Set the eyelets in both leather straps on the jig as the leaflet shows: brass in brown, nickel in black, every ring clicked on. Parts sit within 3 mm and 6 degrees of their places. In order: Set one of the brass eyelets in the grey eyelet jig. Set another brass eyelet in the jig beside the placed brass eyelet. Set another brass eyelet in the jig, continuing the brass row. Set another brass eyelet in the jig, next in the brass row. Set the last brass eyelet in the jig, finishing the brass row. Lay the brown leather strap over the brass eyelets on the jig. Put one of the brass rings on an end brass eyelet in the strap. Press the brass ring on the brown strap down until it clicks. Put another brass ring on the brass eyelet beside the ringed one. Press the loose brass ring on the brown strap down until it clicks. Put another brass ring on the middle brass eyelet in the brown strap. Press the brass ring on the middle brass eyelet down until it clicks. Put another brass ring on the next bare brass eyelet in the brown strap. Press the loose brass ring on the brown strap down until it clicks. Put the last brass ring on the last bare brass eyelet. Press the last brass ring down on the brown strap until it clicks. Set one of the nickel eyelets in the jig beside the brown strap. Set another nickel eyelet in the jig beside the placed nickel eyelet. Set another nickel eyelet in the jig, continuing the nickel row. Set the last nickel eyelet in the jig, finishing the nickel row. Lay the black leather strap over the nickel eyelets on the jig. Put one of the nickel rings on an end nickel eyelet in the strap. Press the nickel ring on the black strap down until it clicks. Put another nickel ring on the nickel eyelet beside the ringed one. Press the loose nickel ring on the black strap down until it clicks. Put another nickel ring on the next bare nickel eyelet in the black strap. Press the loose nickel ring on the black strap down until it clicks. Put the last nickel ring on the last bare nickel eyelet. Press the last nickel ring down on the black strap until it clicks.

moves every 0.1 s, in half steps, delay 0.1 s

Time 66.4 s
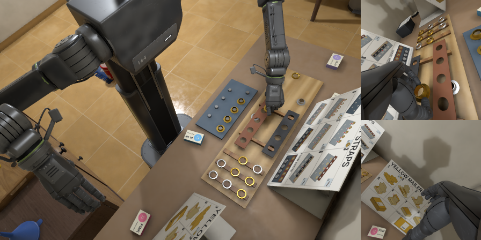C558 R422627284500600500573500432081t513490603i518589604m503590605r489590602l476588586e342615326 L546713380500600501506499600017t514482591i514442592m506463554r492467549l482466545e547633468

L443508631498422501500
L450522617498428501500
L460532597499438498500
L472542566499450498500r500499499l500500499
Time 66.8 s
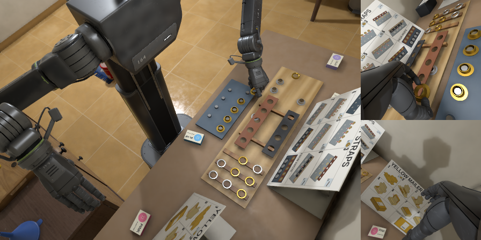C558 R422627284500600500573500432081t513490603i518589604m503590605r489590602l476588586e342615326 L537713400499600501468499595017t514482591i514442592m506462553r492466548l482465544e538630487

L484544538499462498500
L491532516500476500500
L497518508500488500500
Lr499499499
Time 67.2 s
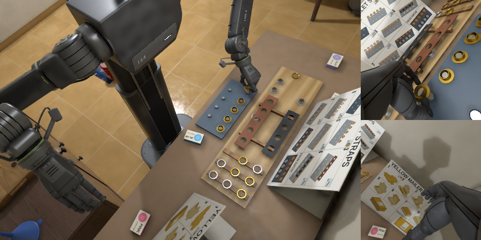C558 R422627284500600500573500432081t513490603i518589604m503590605r489590602l476588586e342615326 L533720410500600500442500581017t514482591i514442592m506462553r492465547l482465543e534633490

hold
hold
L501512497495500508500
L501524497489500517500
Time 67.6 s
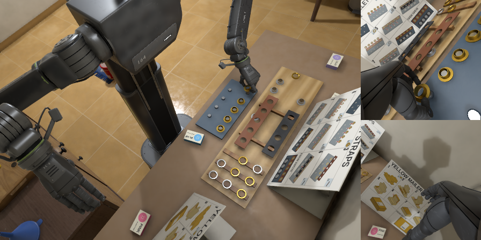C558 R422627284500600500573500432081t513490603i518589604m503590605r489590602l476588586e342615326 L533721411500600500440500580017t514482591i514442592m506462553r491464547l481465543e533634490

L501532497
L500530500
L500526500497500503500
L500518500t499495498i501506498
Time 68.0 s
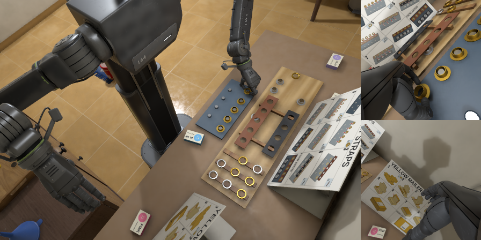C558 R422627284500600500573500432081t513490603i518589604m503590605r489590602l476588586e342615326 L533725410493600496440499580017t514482591i514442592m506462553r491464547l481465543e533635489

L500512500t500498499i501502499
Lt500501500i500499500
Lt500502500
Lt500503500i499498500
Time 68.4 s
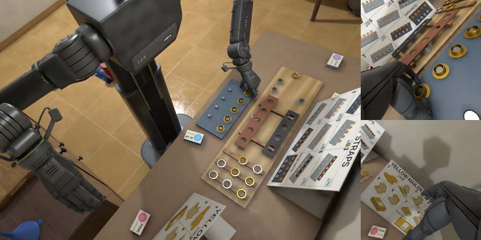C558 R422627284500600500573500432081t513490603i518589604m503590605r489590602l476588586e342615326 L533728410492600495440499580018t513482591i514441592m506462553r491464547l481465543e532637489

Lt500505500i499494500m500501503r500501502l500501502
Lt500505500i499493500m500501505r500501503l500501503
Lr501503504l501502504
Lt500501499m500500505r500501505l501501504
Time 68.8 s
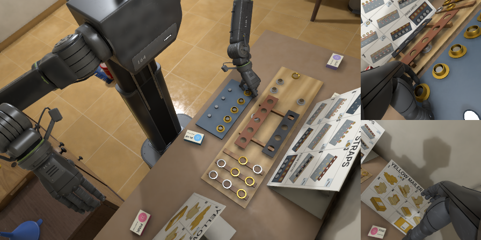C558 R422627284500600500573500432081t513490603i518589604m503590605r489590602l476588586e342615326 L533728410492600495440499580024t513487591i513436592m506463556r491465548l481466544e532637489

Lm500500504
Lm500500504r500500502l500500503
Lr500500502
hold
Lr500500502
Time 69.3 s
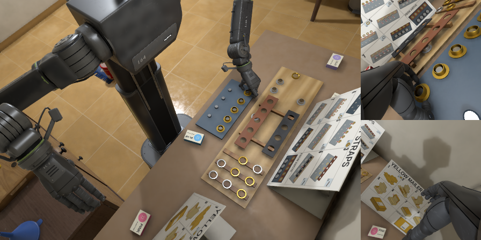C558 R422627284500600500573500432081t513490603i518589604m503590605r489590602l476588586e342615326 L533728410492600495440499580027t513488590i513434592m506463562r492466554l482467549e532637489

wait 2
L499484503
L500466500t500503500i500497499
L501436491502494499500t500506503i499494502
L502418478503488497500t500505503
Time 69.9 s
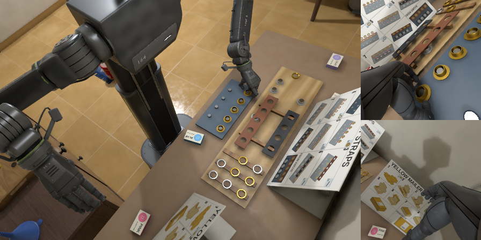C558 R422627284500600500573500432081t513490603i518589604m503590605r489590602l476588586e342615326 L533727410492600495440499580027t513488590i513434592m506463562r492466555l482467550e533636489

L504420438505482496500e520504475
L508438398504480494500t499501501i500499501
L512466367504478494500
L513490354504478494500
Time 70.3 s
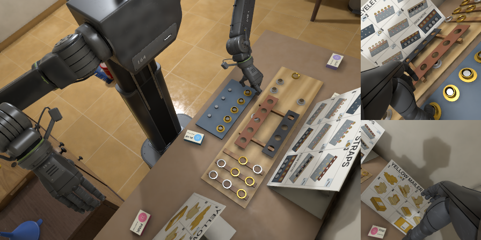C558 R422627284500600500573500432081t513490603i518589604m503590605r489590602l476588586e342615326 L534715404494600496434499576035t513493593i512428594m506463562r492466555l482467550e536635486

L512510363504480494500
L510522381504482494500
L507534416504484494500
L505540451502488495500e487542438
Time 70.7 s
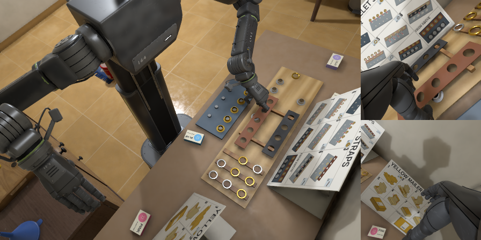C558 R422627284500600500573500432081t513490603i518589604m503590605r489590602l476588586e342615326 L536714379498600499425499566035t512493593i512428594m506463562r492466555l482467550e535653468

L500532478
hold
hold
hold
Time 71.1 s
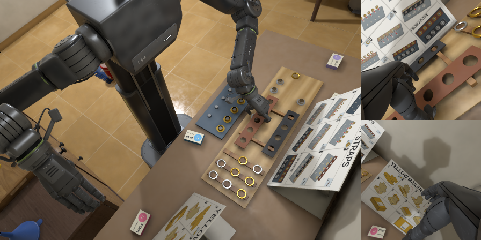C558 R422627284500600500573500432081t513490603i518589604m503590605r489590602l476588586e342615326 L536719372500600500422500562035t512493593i512428594m506463562r492466555l482467550e534658460

hold
L501516502500498500500
L500532504
L500538504
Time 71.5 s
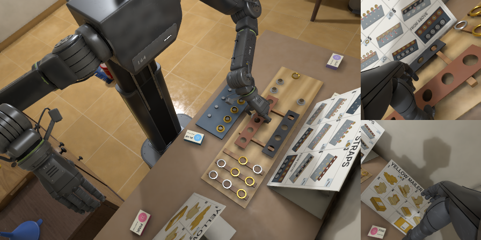C558 R422627284500600500573500432081t513490603i518589604m503590605r489590602l476588586e342615326 L537721372500600500421500562035t512493593i512428594m506463562r492466555l482467550e533658459

L500532504
hold
L499508503
hold
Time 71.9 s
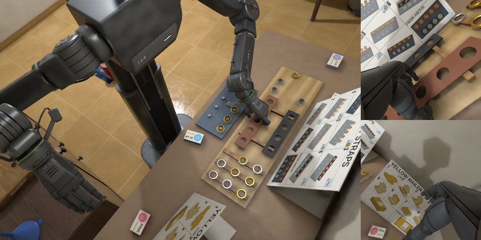C558 R422627284500600500573500432081t513490603i518589604m503590605r489590602l476588586e342615326 L537725372500600500421500561035t512493593i512428594m506463562r492466555l482467550e532660459

Lt500499498i500503497
L501500502t501496497i501505497
Lt501495498i501505498
Lt501495498i501504499
L499500503t500496499i500505500
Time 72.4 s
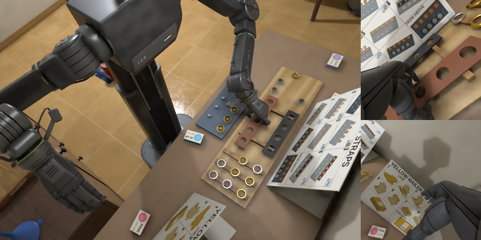C558 R422627284500600500573500432081t513490603i518589604m503590605r489590602l476588586e342615326 L537726372500600500421500562030t513490591i513432591m506463562r492466555l482467550e532660459

Lt500496500i500503500
hold
Lt500495500i501504499m500500498r500499498l501500499
Lt500496499m500500497r500500497l501500498
Lt500495499i501505499
Lm500500497r500500498l500500498
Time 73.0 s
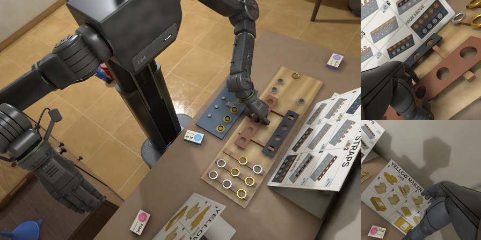C558 R422627284500600500573500432081t513490603i518589604m503590605r489590602l476588586e342615326 L537726372500600500421500561026t513487591i513434591m506463561r492466554l482467549e532660459

Lm500500497r500499498
hold
Ll500499499
L501498502
L501492502
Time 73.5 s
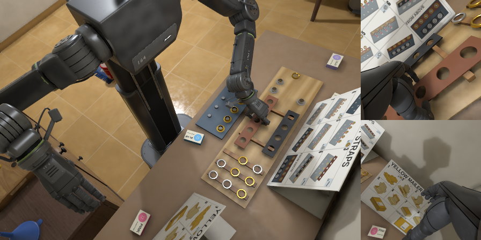C558 R422627284500600500573500432081t513490603i518589604m503590605r489590602l476588586e342615326 L537726372500600500421500561026t513487591i513434591m506463557r492465551l482467546e532660459

L501482502
L499466503
L497452503t501494499i501506498m500500499r500499498l500500499
L487436511
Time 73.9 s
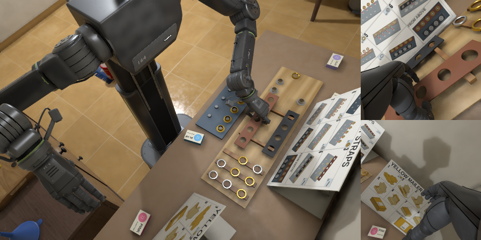C558 R422627284500600500573500432081t513490603i518589604m503590605r489590602l476588586e342615326 L537722372500600500421500562026t513487591i514434592m506463557r492465551l482466546e532660459

L472430523t501492499i501507498m500500498l500499498
L442442545m500500498r500499498e503482537
L418464565e490490547
L407488572m500499498l500500499e480498548
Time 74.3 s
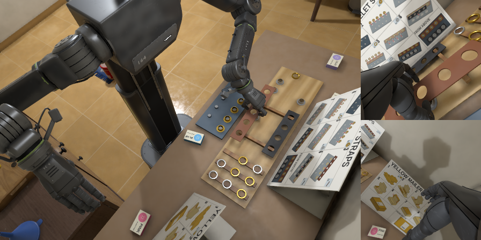C558 R422627284500600500573500432081t513490603i518589604m503590605r489590602l476588586e342615326 L531712377500600500421500562025t514487591i514434591m506463555r492464548l482465544e534657463

L410506568e474504544
L433520553
L454528537
L474524521
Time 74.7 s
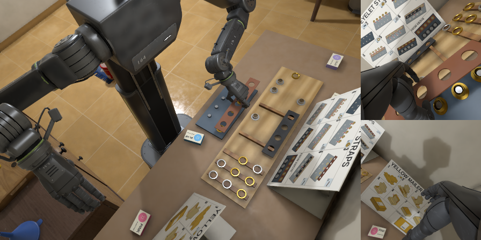C558 R422627284500600500573500432081t513490603i518589604m503590605r489590602l476588586e342615326 L518713387500600500421500561026t514487591i514434591m506462553r492464548l481465543e530657470

hold
hold
hold
hold
L503512501494500507500
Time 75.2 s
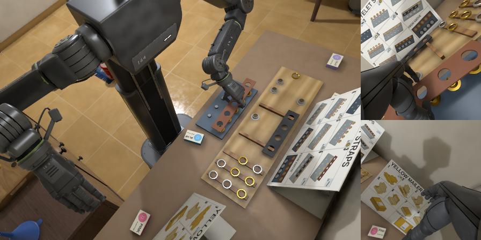C558 R422627284500600500573500432081t513490603i518589604m503590605r489590602l476588586e342615326 L516716389500600500421500561026t514487591i514434591m506462553r492464548l481465543e528658472

L505526502489500511500
L506538504489500511500
L503540503
L501536504
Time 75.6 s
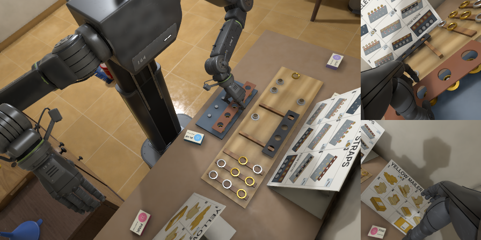C558 R422627284500600500573500432081t513490603i518589604m503590605r489590602l476588586e342615326 L516720389495600496421499562026t514487591i514434591m506462553r492464548l481465543e528657473

L499530503
L499522503
L498518501
L498514501
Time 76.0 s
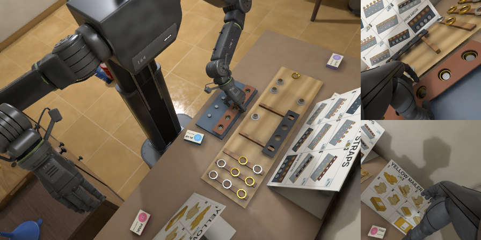C558 R422627284500600500573500432081t513490603i518589604m503590605r489590602l476588586e342615326 L516724389494600495421499562026t514487591i514434591m506462553r492464548l481465543e527658473

L501512502t500494499i500506499r500500499
Lt500498500i500502500
Lt500501500i500499500r500500501
Lt498502500i500498500r500500501
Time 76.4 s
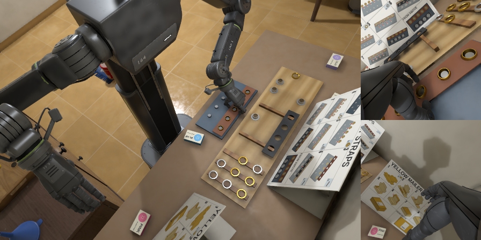C558 R422627284500600500573500432081t513490603i518589604m503590605r489590602l476588586e342615326 L516727389495600495421499562026t514487591i513434592m506462553r492464547l481465543e526659473

L498500501
Lt500505502i500494503m500501503r500500501l500500501
Li499495503m500500505
Lt500504502m500500505r500502503l501501504
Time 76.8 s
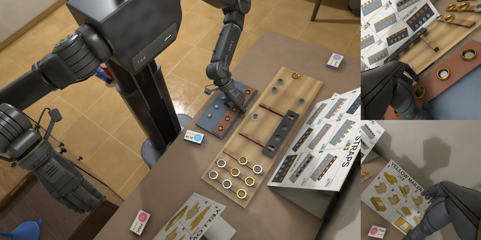C558 R422627284500600500573500432081t513490603i518589604m503590605r489590602l476588586e342615326 L516727388494600495421499562029t512489592i513432592m506462554r492464548l481465543e526659473

Lt500502501m500500505r500501503l500501503
L501500502m500501504
Lm500501504r500502503l500500501
Lr500502503l500500501
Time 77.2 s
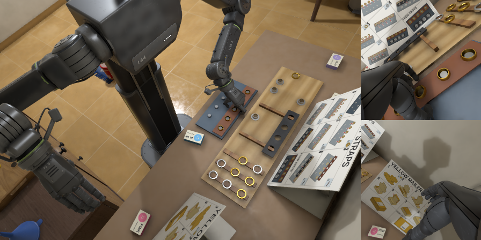C558 R422627284500600500573500432081t513490603i518589604m503590605r489590602l476588586e342615326 L516727388494600495421499562035t513493594i513428595m506463561r492465552l481466547e526659473

L501496502r500501504l501501503
L499480503
L499462503
L499446503e519480506
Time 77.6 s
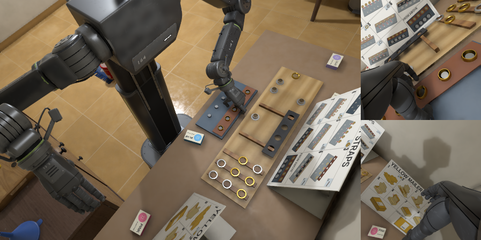C558 R422627284500600500573500432081t513490603i518589604m503590605r489590602l476588586e342615326 L516725389494600495421499562034t513493594i513428595m506463562r492467556l482467550e526659473

L501438502
L501442502
L500452500
L499470503
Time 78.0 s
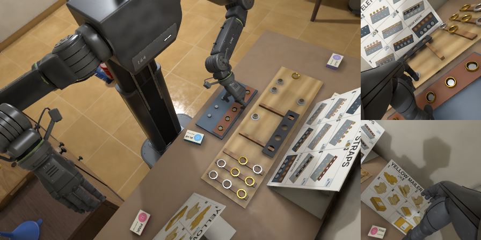C558 R422627284500600500573500432081t513490603i518589604m503590605r489590602l476588586e342615326 L516716389494600495421499562034t513493594i513428595m506463562r492466556l482467550e529656474

L501484502
hold
hold
hold
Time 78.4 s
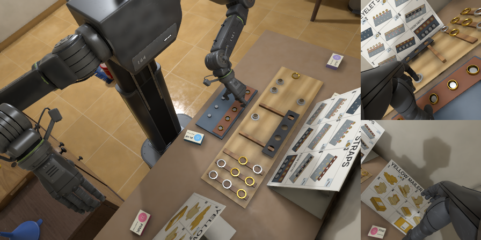C558 R422627284500600500573500432081t513490603i518589604m503590605r489590602l476588586e342615326 L516713389495600495421499562034t513493594i513428595m506463562r492466556l482467550e530655474

L500492483500510500500t500499499i500502497
L500484461502518499500t500496497i500504497
L501484429501528497500i500504497
L502490405501536497500t500499499i500501500
L502496382501542497500t500497499i500503499m500500499r500500499l500500499
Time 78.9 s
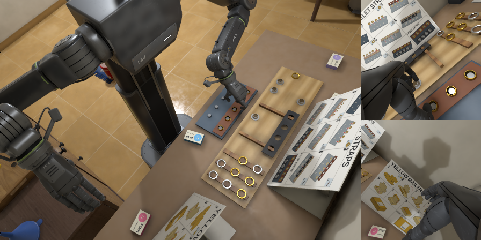C558 R422627284500600500573500432081t513490603i518589604m503590605r489590602l476588586e342615326 L516711383495600496426499568030t513490591i513431592m506463562r492466556l482467550e531656470

L503498366500548496500t500498500i500501500m499500500l500499500e524518388
L504500357500552496500t500498499l500500501
L502502354500552496500l500500501
L503508356500552496500
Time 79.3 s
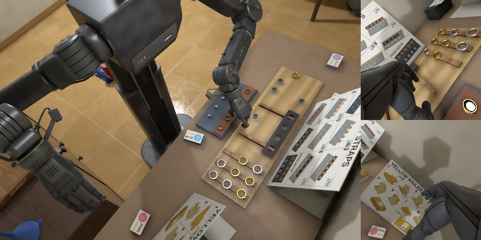C558 R422627284500600500573500432081t513490603i518589604m503590605r489590602l476588586e342615326 L516712362496600499446499584027t513488591i513433591m505463562r492466555l482467550e534659453

L503514362500550496500
L504524381499546496500r500500501
L502534403499540496500
L502542437497530497500
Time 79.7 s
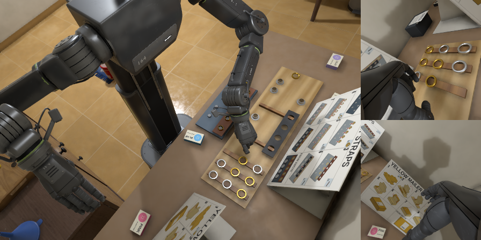C558 R422627284500600500573500432081t513490603i518589604m503590605r489590602l476588586e342615326 L517713342498600501469499595027t513488590i513433592m505463562r492466555l482467550e535659433

L501542468497524497500
L502530489
hold
L501506502
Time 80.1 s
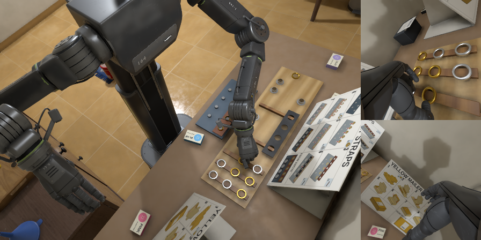C558 R422627284500600500573500432081t513490603i518589604m503590605r489590602l476588586e342615326 L517720331500600500488500599027t513488590i513433592m505463562r492466556l482467550e534658425

hold
hold
hold
L499514503
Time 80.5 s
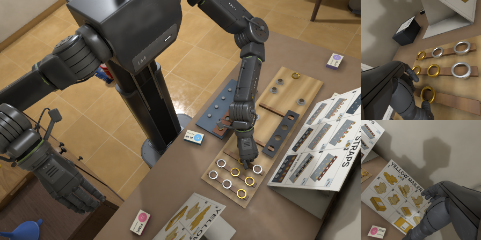C558 R422627284500600500573500432081t513490603i518589604m503590605r489590602l476588586e342615326 L517721331500600500488500599027t513488590i513433592m505463562r492466556l482467550e534659425

L499528503502500499500t500498500i500503500e494502489
L499534503t501496500i501505500
L501528502
L501518504t501497500i501505500
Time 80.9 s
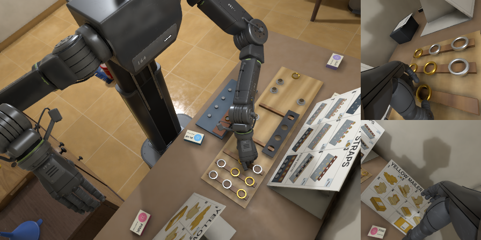C558 R422627284500600500573500432081t513490603i518589604m503590605r489590602l476588586e342615326 L517726331500600501488500599023t513486590i513436592m505463562r492466556l482467550e533659424

Lt500498500i500505500
L501502502i500505500
Lt499503500i500503500
Lt500500499i500502499r500500499l500500499
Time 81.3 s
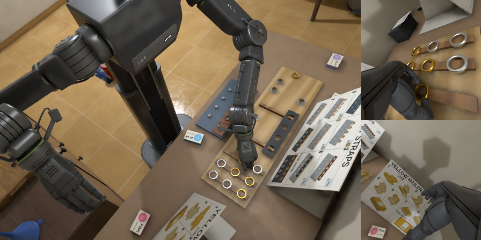C558 R422627284500600500573500432081t513490603i518589604m503590605r489590602l476588586e342615326 L517727331500600501488499599019t514484590i514441592m505463562r492466556l482467550e532660423

Lt501496499i501504498m501500498r500500498l500500498
Lt501493499i501505498m501500497r500500497l501500498
Ll501500498
Lt500493499i501507498m500500497r500500497l501499498
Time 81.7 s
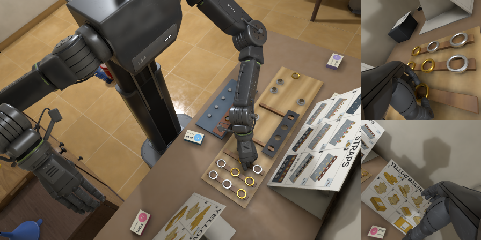C558 R422627284500600500573500432081t513490603i518589604m503590605r489590602l476588586e342615326 L517727331500600501488499599018t514483590i514442591m506463560r492466554l482467549e532660423

Lm500500497
L499492503r500500498l500500498
L499484503m500500497r500500498l500500498
L501468502
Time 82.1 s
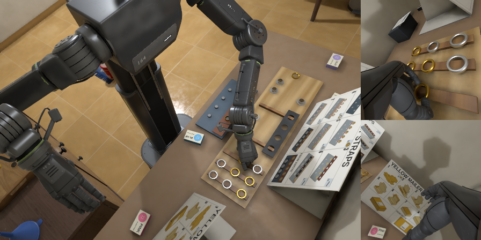C558 R422627284500600500573500432081t513490603i518589604m503590605r489590602l476588586e342615326 L517727331500600501488499599017t514482591i514441592m506463557r492467551l483467546e532659423

L500452504m500500498r500500498l500500498
L492434518m500500498r500499498
L483424539
L463432576
